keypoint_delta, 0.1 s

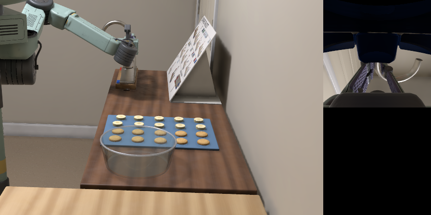R -114 383 1928, -1 -2 100, -100 1 -1, 15. Base. Camera 558, 2 33 94, 100 -5 0

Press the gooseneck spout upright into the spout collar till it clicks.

R500497500490504499507504499 B500500500
